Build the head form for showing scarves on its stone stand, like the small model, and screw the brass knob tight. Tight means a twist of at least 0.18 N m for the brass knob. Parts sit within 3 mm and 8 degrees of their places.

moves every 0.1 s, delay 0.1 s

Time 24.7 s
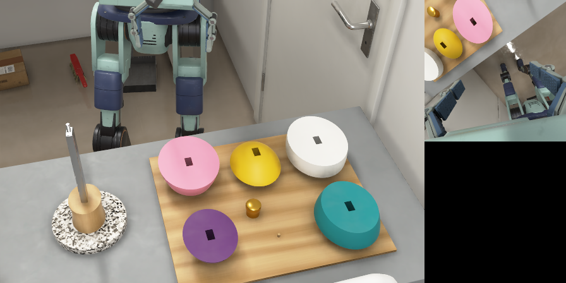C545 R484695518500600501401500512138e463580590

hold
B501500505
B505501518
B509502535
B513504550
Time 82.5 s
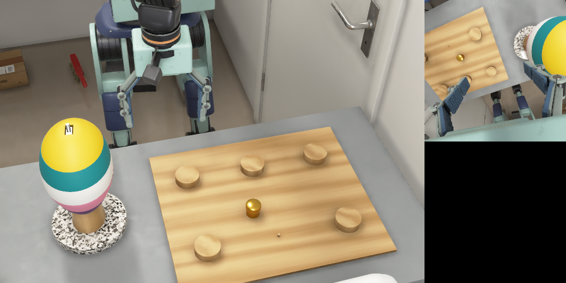C545 R484690455499600501401500487118e498612541

R533540500500500500484
R532539501
R533540501500500499485
R532540500
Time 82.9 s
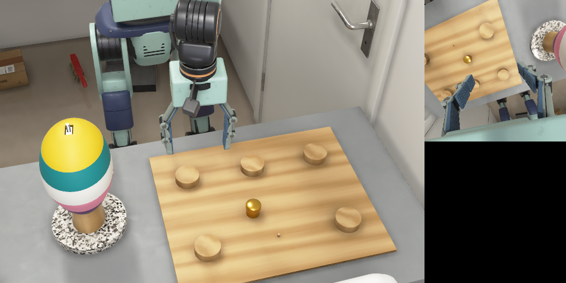C545 R499708455499600501401500488097e506618540

R531539500499500500485e517521498
R533540501e519524499
R534540501500499500485e516526498
R531538500
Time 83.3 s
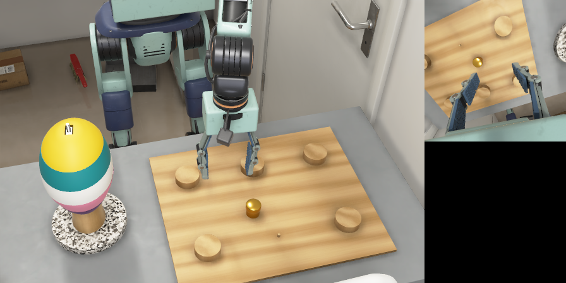C545 R513726455499600501401499488076e514628539

R527535500499500499492
R523529501
R516519501
R508509500500500500500
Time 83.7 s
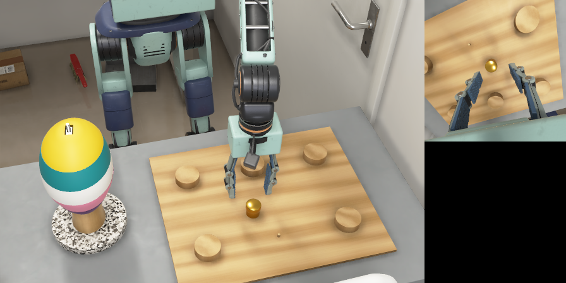C545 R524740456500600501401500487064e518638537

R502502500
hold
R500500500
R500502500500500500495
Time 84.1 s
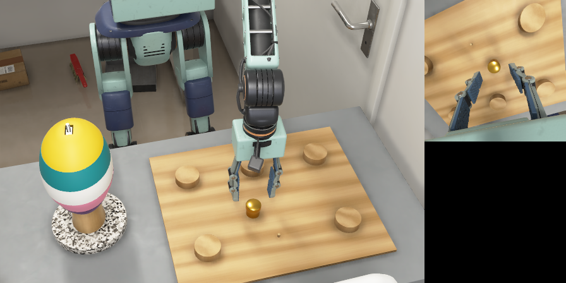C545 R525741456500600501401500487064e519640537

R500509500
R500516500500500500492
R501519500
R501518499
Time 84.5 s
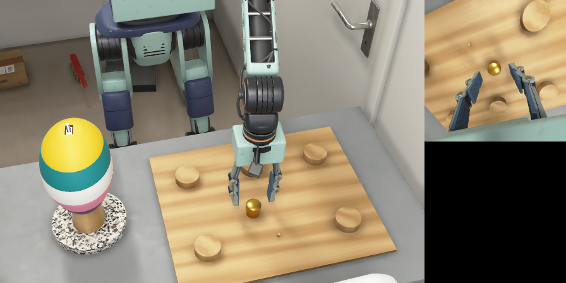C545 R526746456499600501401500487062e519642536

R500516500
R500513500
R500507500
hold
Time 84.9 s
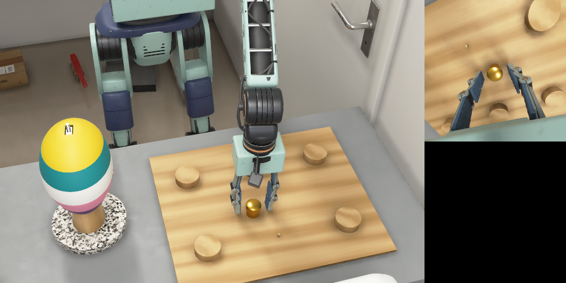C545 R526752456499600501401499487056e519646535

hold
R500500500500500500460
R500500500500500500460
R500500500500500500460
R500500500500500500460
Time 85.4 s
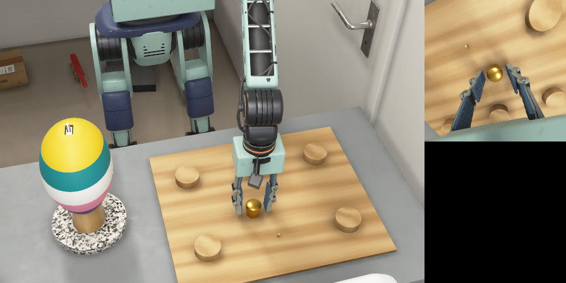C545 R526753455499600501401499487045e519647535

R500500500500500500467
hold
hold
hold
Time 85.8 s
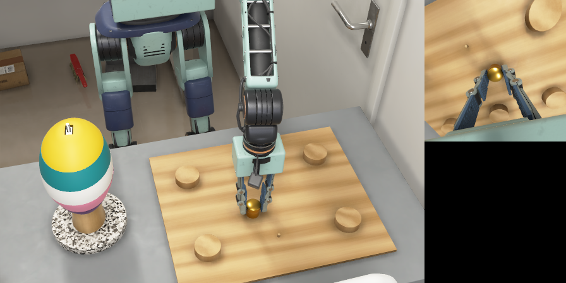C545 R526752455499600501401500487032e519647535

hold
hold
R500487500e502494503
R499473500e502486506
R496459500e499478507
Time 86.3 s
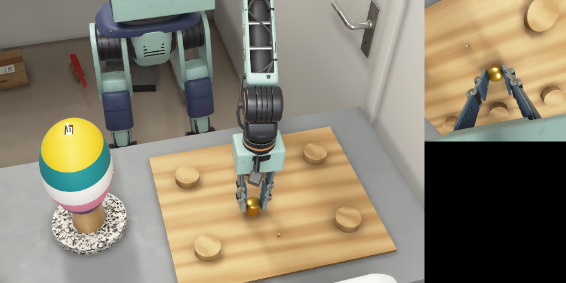C545 R526749455500600501401500487032e519646536

R492451500
R483449499
R475452498
R469455498
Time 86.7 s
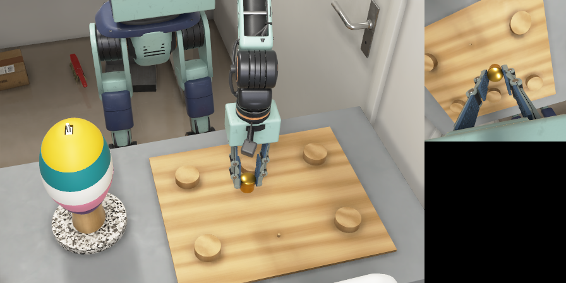C545 R520728455500600500401500487032e517634539

R467457498
R466457498e485480502
R467457498e486483502
R468457498
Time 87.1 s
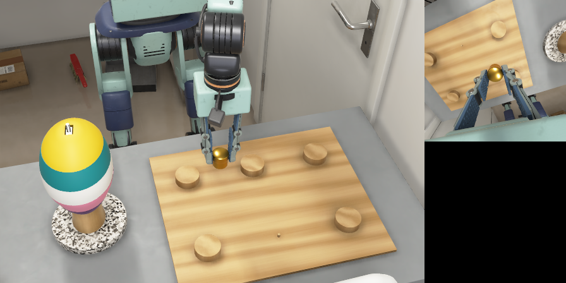C545 R506709455500600500401500487032e510623540

R467457498
R465459498
R464460497
R460464497
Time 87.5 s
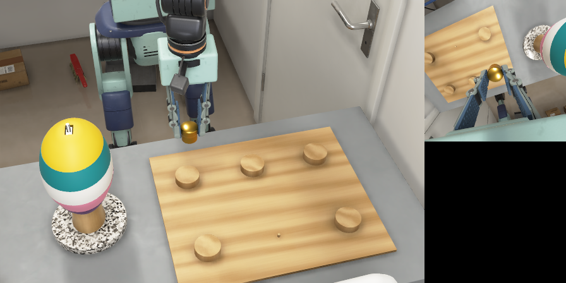C545 R491690454500600500401500487032e502615541

R456469497
R452476497e478496492
R449483497
R447491497
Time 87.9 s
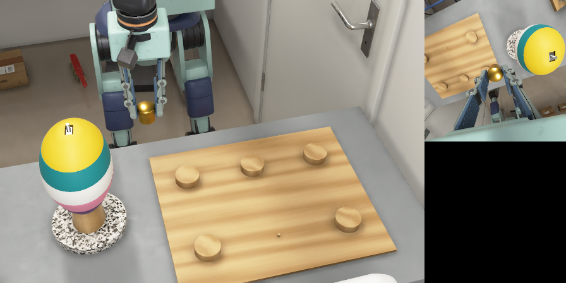C545 R471678452500600501401500487032e492611538

R446497497
R448501496
R450504496
R460504497
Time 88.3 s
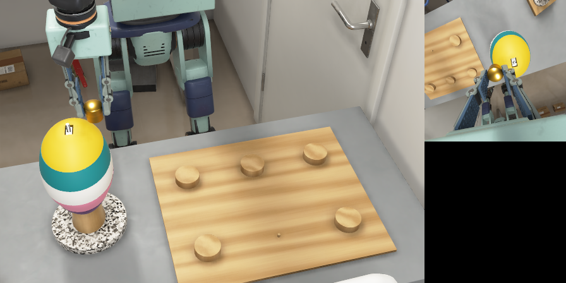C545 R448677451500600501401500487032e480612534

R472503499
R487500500
R496500500
Re503504498
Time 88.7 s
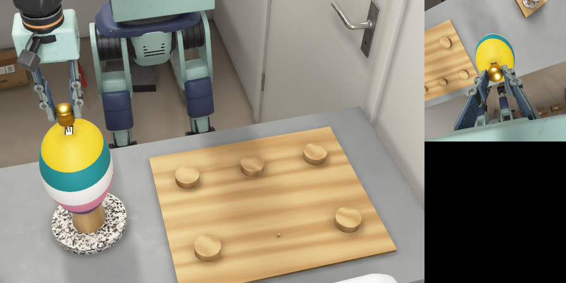C545 R438678451500600500401500487032e472614531

hold
hold
R500501500
R500504500
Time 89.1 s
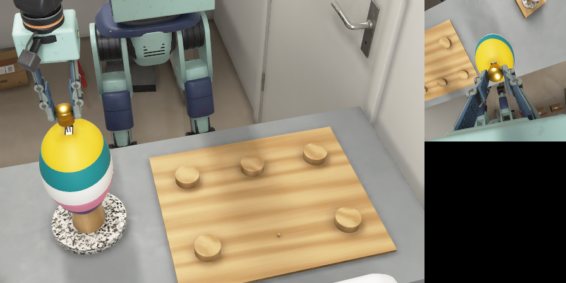C545 R438678451500600500401500487032e473615531

R500505500
R500504500
R500503500
R500503500
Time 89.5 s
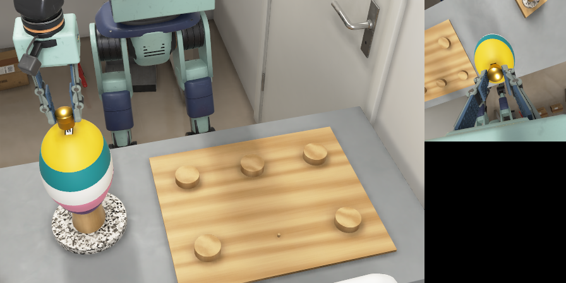C545 R438680451500600500401500487032e473615530

R500502500
hold
hold
R500501500
R500504500
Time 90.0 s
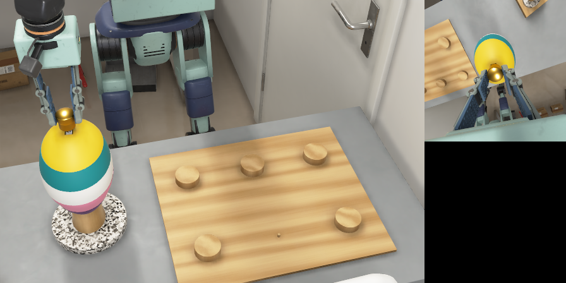C545 R438681451500600501401500487032e474615530

R500505500
R500505500500504500500
R500503500500522500500
R500502500500540500500
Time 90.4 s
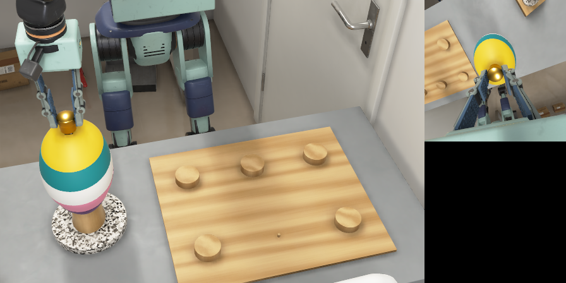C545 R438682451500600500400500494032e474615530

R500502500500549501500
R499502500500551501500
R499502500500551501500e508508496
R499502500500552501500
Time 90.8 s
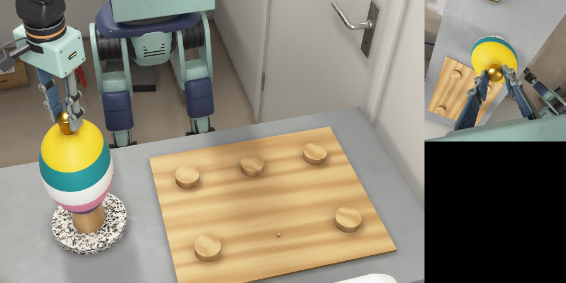C545 R438682451500600501421500561032e476617529

R499502500500552501500
R499502500500551501500
R499502500500552501500e507509496
R499502500500551501500
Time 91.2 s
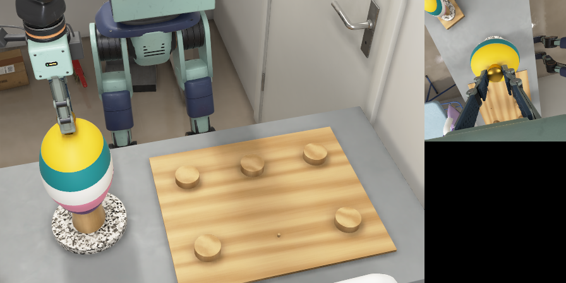C545 R438682451500600500486500599032e478620528

R499502501500552501500
R499502501500551501500
R499502501500551501500e505509496
R499502501500552501500
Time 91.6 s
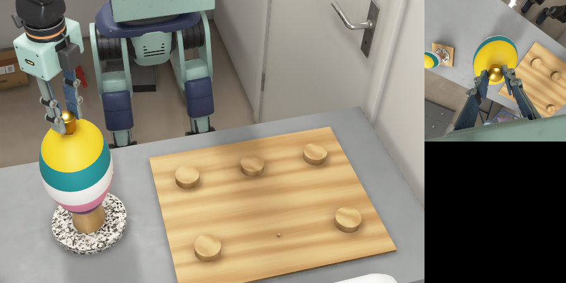C545 R438682450500600500559500581032e480622527

R500503501500552501500
R500503501500552501500
R500503501500551501500e506508497
R500503502500547502500
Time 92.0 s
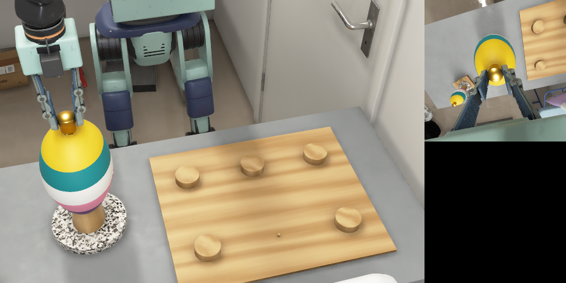C545 R438682450501600500599499516032e481625525

R500503502501530502500
R500503502501511501500
hold
hold
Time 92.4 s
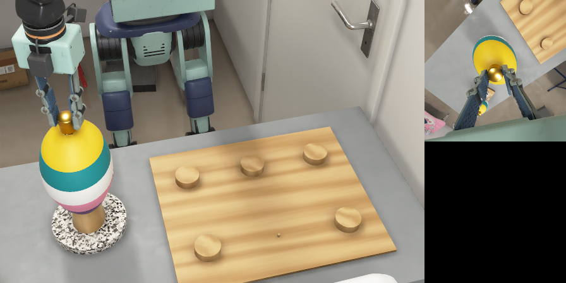C545 R438682450500600500598500480032e482627525

R500503502501501501512
hold
hold
hold
R500499500500488500500
